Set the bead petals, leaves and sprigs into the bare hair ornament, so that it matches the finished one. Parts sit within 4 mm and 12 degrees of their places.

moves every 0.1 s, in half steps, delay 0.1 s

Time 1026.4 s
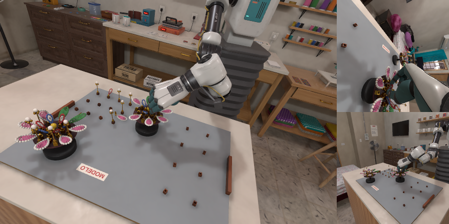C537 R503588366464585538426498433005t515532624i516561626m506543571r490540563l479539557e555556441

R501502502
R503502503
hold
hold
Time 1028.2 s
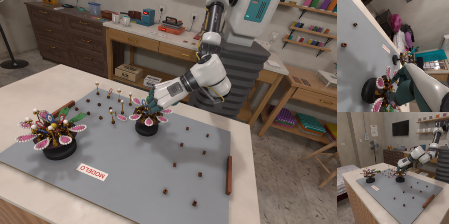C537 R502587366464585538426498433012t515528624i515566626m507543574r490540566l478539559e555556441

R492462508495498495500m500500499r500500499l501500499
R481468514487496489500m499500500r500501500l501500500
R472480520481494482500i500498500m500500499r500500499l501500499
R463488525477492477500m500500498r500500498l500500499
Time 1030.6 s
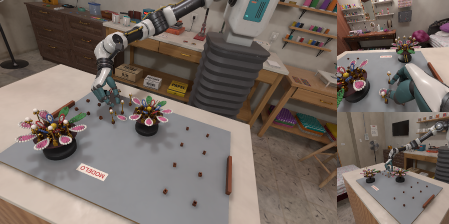C537 R462603386559573466452499412006t516532624i516562625m507544574r490540566l479539560e495544482

R505518503
R503506503
hold
hold
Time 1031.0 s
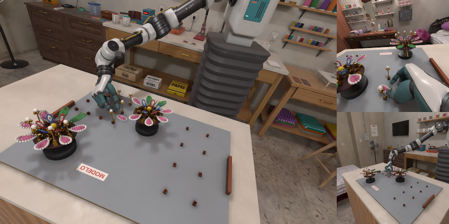C537 R462607386559573466452499412006t516532624i516562625m507544574r490540566l479539560e496545480

hold
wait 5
R504498501
R504500501
R504502501
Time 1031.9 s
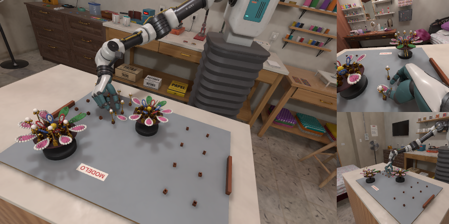C537 R462607386559574467452499412006t516532624i516562625m507544574r490540566l479539560e496545480

R504504501498500501500
R504506501
R504506501
R504504501
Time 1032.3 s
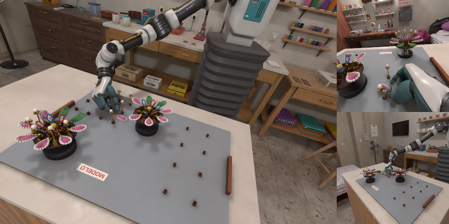C537 R462610386559573466452498412006t516532624i516562625m507544574r490540566l479539560e497545477

R504502501
R503500503
R503498503
R504496501
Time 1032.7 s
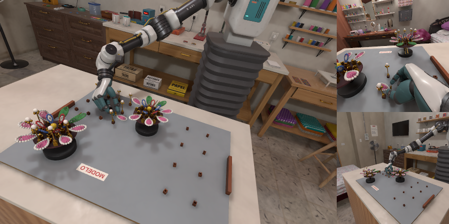C537 R462611386559573466452498412006t516532624i516562625m507544574r490540566l479539560e498545476

hold
hold
Rt500504500i500497500
hold
Rt500504500i500496500
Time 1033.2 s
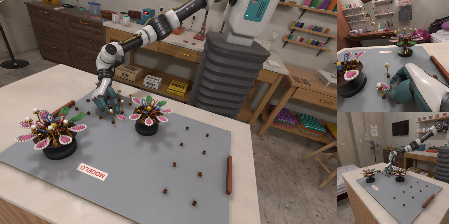C537 R462611386559573466452498412005t516533624i516561625m507544574r490540566l479539560e498545476

Rt499504500i500496500
Rt499504500i500496500
Ri500496500
Rt500504500i500496500
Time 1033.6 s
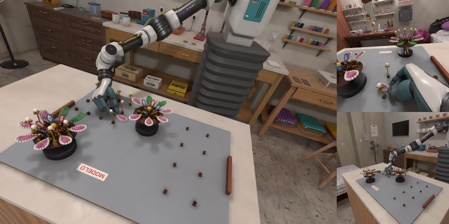C537 R462611386559573466452498412000t515538624i516556625m507544574r490540566l479539560e498545476

Rt500502499i500498499
Rm500499498r500500498l500500499
Rm500499497l500500498
Rt501503499i501497499r500500497
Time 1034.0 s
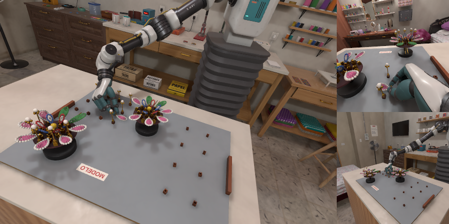C537 R462611386559573466452498412000t515538624i516555625m507544574r490540566l479539559e498545476

Rm500500498l501501498
hold
hold
hold
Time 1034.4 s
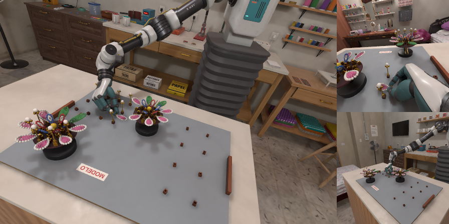C537 R462611386559573466452498412000t515539624i517555625m507543571r490540563l479540557e498545476

R505494503
hold
R505494503
hold
hold
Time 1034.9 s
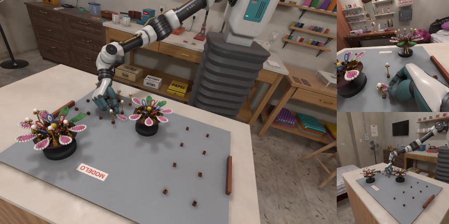C537 R463611386559573466452498412000t515539624i517555625m507543571r490540563l479540557e498545477

hold
R504492501
R504488501
R505476503
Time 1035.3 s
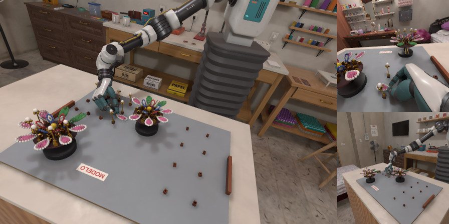C537 R463611386559573466452498412000t515539624i517555625m507543571r490540563l479540557e498545477

R503464503
R502450501
R504442499501498502500
R510438491504496505500
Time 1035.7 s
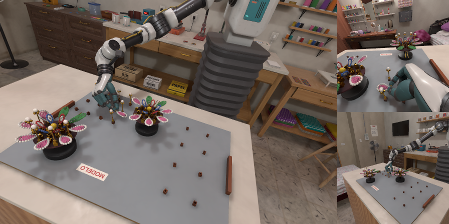C537 R463604386559573466452498412000t515539624i517555625m507543571r490540563l479540557e495544482

R517436479505494509500
R527436462509488516500
R534436449511484524500
R540434441512482528500
